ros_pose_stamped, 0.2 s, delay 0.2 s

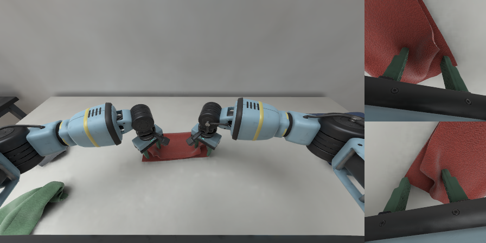R 500 -92 822, -1 1 -100, 61 79 1, 55. L 490 132 823, 1 -1 -100, -74 67 -1, 56. Base. Head 0 46. Camera 193 0 1318, 70 0 -72, 0 -100 0
right_pose: {position: {x: 0.4998, y: -0.0920, z: 0.8223}, orientation: {x: -0.322, y: -0.947, z: -0.005, w: 0.005}}
right_gripper: {position: 0.0548}
left_pose: {position: {x: 0.4895, y: 0.1320, z: 0.8230}, orientation: {x: -0.407, y: 0.913, z: -0.005, w: 0.001}}
left_gripper: {position: 0.0557}
base: {forward: 0.0000, left: 0.0000, turn_left: 0.000}
head: {pan: 0.001, tilt: 0.798}

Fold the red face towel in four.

right_pose: {position: {x: 0.4941, y: -0.0993, z: 0.8226}, orientation: {x: -0.321, y: -0.947, z: -0.005, w: 0.004}}
right_gripper: {position: 0.0649}
left_pose: {position: {x: 0.4821, y: 0.1383, z: 0.8237}, orientation: {x: -0.407, y: 0.913, z: -0.005, w: 0.000}}
left_gripper: {position: 0.0647}
base: {forward: 0.0001, left: 0.0000, turn_left: 0.000}
head: {pan: 0.001, tilt: 0.799}
